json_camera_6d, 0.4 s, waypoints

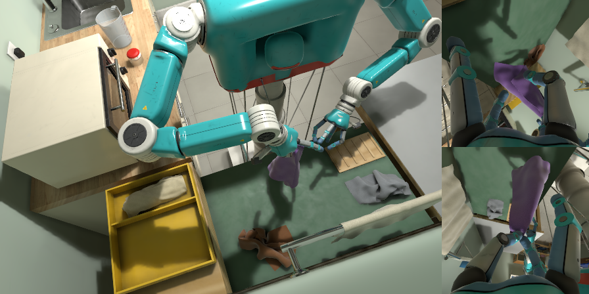R 212 7 773, 55 28 79, 15 -96 24, 0, tips 0 7 120, 75 0 121, 0 20 120, -75 0 121. L 368 -14 955, -43 86 28, 76 52 -40, 40, tips 0 27 123, 92 0 112, 0 -26 123, -90 0 114. Base. Camera 1773, -14 -46 -88
{"right": {"position": [0.212, 0.007, 0.773], "rotation": [-0.825, 0.014, 0.565, 0.149, -0.959, 0.241], "gripper": 0.000, "thumb": [0.000, 0.007, 0.120], "index": [0.075, 0.000, 0.121], "middle": [0.000, 0.020, 0.120], "ring": [-0.075, 0.000, 0.121]}, "left": {"position": [0.368, -0.014, 0.955], "rotation": [0.491, -0.039, 0.870, 0.756, 0.516, -0.403], "gripper": 0.040, "thumb": [0.000, 0.027, 0.123], "index": [0.092, 0.000, 0.112], "middle": [0.000, -0.026, 0.123], "ring": [-0.090, 0.000, 0.114]}, "base": [0.000, 0.000, 0.000]}

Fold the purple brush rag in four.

{"right": {"position": [0.212, 0.007, 0.773], "rotation": [-0.825, 0.014, 0.565, 0.149, -0.959, 0.241], "gripper": 0.000, "thumb": [0.000, 0.020, 0.109], "index": [0.076, 0.000, 0.122], "middle": [0.000, 0.000, 0.110], "ring": [-0.076, 0.000, 0.122]}, "left": {"position": [0.363, -0.015, 0.957], "rotation": [0.445, -0.025, 0.895, 0.783, 0.496, -0.376], "gripper": 0.040, "thumb": [0.000, 0.027, 0.123], "index": [0.096, 0.000, 0.108], "middle": [0.000, -0.026, 0.123], "ring": [-0.094, 0.000, 0.110]}, "base": [0.000, 0.000, 0.000]}
